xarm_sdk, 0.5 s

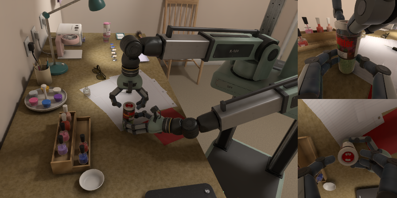R 542 -479 114, 0 0 -100, -64 77 0, 55, tips 0 -36 133, 12 36 136, -12 36 136. L 538 -474 44, 22 -95 -22, -97 -22 0, 39, tips 0 28 145, 12 -28 146, -12 -28 146. Camera 1099 -67 656, -70 -41 -58, -55 83 8
right.set_servo_cartesian([541.9, -478.9, 114.4, 180.0, 0.0, -140.3])
right.set_gripper_position(371)
right.move_thumb(0.0, -36.3, 133.0)
right.move_index(11.5, 36.2, 135.6)
right.move_middle(-11.5, 35.5, 135.6)
left.set_servo_cartesian([538.4, -473.7, 43.8, 179.9, -77.1, -77.0])
left.set_gripper_position(261)
left.move_thumb(0.0, 28.1, 144.5)
left.move_index(11.5, -27.9, 146.2)
left.move_middle(-11.5, -27.8, 146.2)

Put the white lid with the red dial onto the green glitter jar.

right.set_servo_cartesian([540.8, -477.9, 115.2, 179.9, 0.0, -137.5])
right.set_gripper_position(303)
right.move_thumb(0.0, -31.5, 129.3)
right.move_index(11.5, 30.9, 130.4)
right.move_middle(-11.5, 30.5, 130.5)
left.set_servo_cartesian([538.3, -473.4, 43.9, 180.0, -77.1, -77.0])
left.set_gripper_position(164)
left.move_thumb(0.0, -3.0, 131.0)
left.move_index(11.5, -2.5, 137.4)
left.move_middle(-11.5, -2.9, 137.4)
